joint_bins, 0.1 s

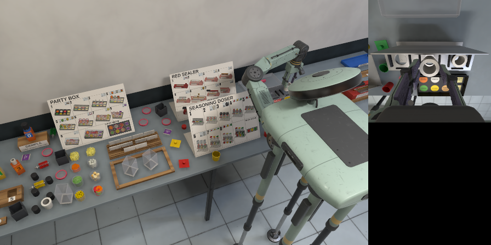R joints -6 111 86 85 -111 -96 -82, 647 -350 966, 0 0 -100, 0 -100 0, 46. Torso joints 611. Base. Camera -467 773 2107, 65 -25 -72, -35 -94 0

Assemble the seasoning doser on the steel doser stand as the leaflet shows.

128 128 128 128 128 128 128 93 128 128 128 128
